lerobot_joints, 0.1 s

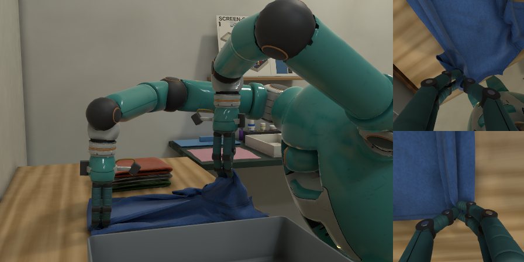R joints 124 33 -88 60 99 -82 -34, 633 -20 26, 6 0 -100, 6 100 1, 0, tips 0 -6 144, 12 4 147, -12 2 147. L joints 146 49 -89 122 -64 76 -29, 347 4 124, 1 -1 -100, -62 -78 0, 0, tips 0 7 146, 12 -3 147, -12 -3 148. Torso joints 350. Base. Camera 712 921 357, -30 -94 -14, -95 30 0
{"right_j1.pos": 123.7, "right_j2.pos": 33.2, "right_j3.pos": -87.8, "right_j4.pos": 60.0, "right_j5.pos": 99.3, "right_j6.pos": -81.6, "right_j7.pos": -33.6, "right_grip.pos": 0, "right_thumb_x.pos": 0.0, "right_thumb_y.pos": -5.8, "right_thumb_z.pos": 144.4, "right_index_x.pos": 11.5, "right_index_y.pos": 4.1, "right_index_z.pos": 146.5, "right_middle_x.pos": -11.5, "right_middle_y.pos": 2.3, "right_middle_z.pos": 147.4, "left_j1.pos": 146.0, "left_j2.pos": 48.7, "left_j3.pos": -88.6, "left_j4.pos": 121.7, "left_j5.pos": -64.5, "left_j6.pos": 75.8, "left_j7.pos": -29.0, "left_grip.pos": 0, "left_thumb_x.pos": 0.0, "left_thumb_y.pos": 6.9, "left_thumb_z.pos": 146.2, "left_index_x.pos": 11.5, "left_index_y.pos": -3.3, "left_index_z.pos": 147.2, "left_middle_x.pos": -11.5, "left_middle_y.pos": -3.0, "left_middle_z.pos": 147.9, "t1.pos": 350.1, "forward.pos": 0.0, "left.pos": 0.0, "turn_left.pos": 0.0}

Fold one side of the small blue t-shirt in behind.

{"right_j1.pos": 123.8, "right_j2.pos": 33.2, "right_j3.pos": -87.8, "right_j4.pos": 60.0, "right_j5.pos": 99.3, "right_j6.pos": -81.6, "right_j7.pos": -33.6, "right_grip.pos": 0, "right_thumb_x.pos": 0.0, "right_thumb_y.pos": 24.0, "right_thumb_z.pos": 124.3, "right_index_x.pos": 11.5, "right_index_y.pos": -20.2, "right_index_z.pos": 131.7, "right_middle_x.pos": -11.5, "right_middle_y.pos": -25.0, "right_middle_z.pos": 130.1, "left_j1.pos": 145.2, "left_j2.pos": 44.8, "left_j3.pos": -88.3, "left_j4.pos": 119.2, "left_j5.pos": -65.5, "left_j6.pos": 75.5, "left_j7.pos": -30.5, "left_grip.pos": 0, "left_thumb_x.pos": 0.0, "left_thumb_y.pos": -11.4, "left_thumb_z.pos": 136.8, "left_index_x.pos": 11.5, "left_index_y.pos": 10.9, "left_index_z.pos": 140.3, "left_middle_x.pos": -11.5, "left_middle_y.pos": 12.6, "left_middle_z.pos": 140.2, "t1.pos": 350.1, "forward.pos": 0.0, "left.pos": 0.1, "turn_left.pos": 0.0}
